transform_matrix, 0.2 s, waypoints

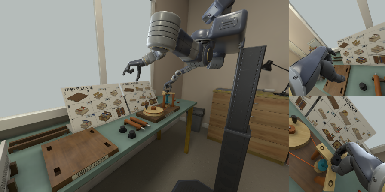R 537 -294 225, -1 0 -100, 96 30 -1, 32, tips 14 22 124, 24 68 126, 6 69 125, -10 40 59, -21 40 53. L 462 339 412, 39 13 -91, -76 -51 -40, 57, tips 15 2 124, 15 -96 125, 6 -44 74, -10 -40 66, -22 -39 60. Base. Camera -90 812 438, 65 -73 -21, -74 -67 0
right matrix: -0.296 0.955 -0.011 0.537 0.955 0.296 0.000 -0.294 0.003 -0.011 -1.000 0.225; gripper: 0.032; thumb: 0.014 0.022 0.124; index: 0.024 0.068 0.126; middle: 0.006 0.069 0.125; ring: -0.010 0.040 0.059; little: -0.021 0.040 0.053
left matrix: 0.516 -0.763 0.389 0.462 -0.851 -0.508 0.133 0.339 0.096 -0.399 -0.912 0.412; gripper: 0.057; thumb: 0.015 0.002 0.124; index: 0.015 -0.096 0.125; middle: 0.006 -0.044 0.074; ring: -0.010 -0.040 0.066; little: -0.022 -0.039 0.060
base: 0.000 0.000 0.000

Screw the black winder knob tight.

right matrix: -0.178 0.984 -0.010 0.536 0.984 0.178 -0.003 -0.294 -0.001 -0.010 -1.000 0.226; gripper: 0.017; thumb: 0.017 0.036 0.121; index: 0.023 0.059 0.123; middle: 0.006 0.059 0.122; ring: -0.010 0.041 0.057; little: -0.021 0.040 0.052
left matrix: 0.516 -0.763 0.389 0.461 -0.851 -0.508 0.132 0.339 0.096 -0.399 -0.912 0.412; thumb: 0.015 0.002 0.125
